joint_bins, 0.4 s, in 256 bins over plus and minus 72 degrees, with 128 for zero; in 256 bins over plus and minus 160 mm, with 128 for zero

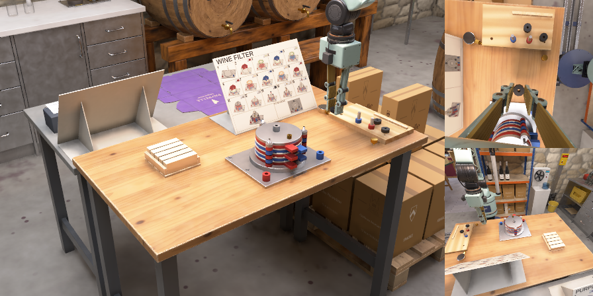R joints -6 26 107 -1 47 -78, 727 76 131, 0 -1 -100, -100 9 0, 30. Torso joints 40. Camera -432 1355 899, 72 -49 -48, -57 -82 -2

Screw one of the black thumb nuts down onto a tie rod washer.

120 127 127 127 129 79 28 128
